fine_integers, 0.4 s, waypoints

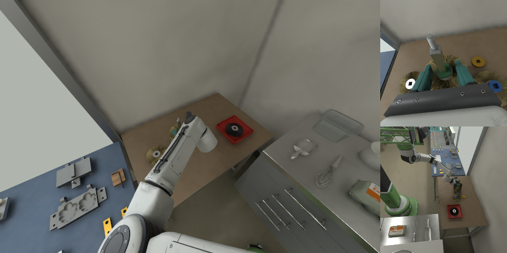R 889 -10 132, 82 7 -57, 8 -100 0, 56. Base. Head -31 50. Camera 508 155 649, 55 -33 -77, -52 -86 0
88925,-1038,13247,-27508,-1167,-14336,5610,0,0,0,-5411,8719

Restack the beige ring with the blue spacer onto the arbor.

85113,-2022,15002,-27507,-1166,-14338,5610,3,4,2,-5416,8716
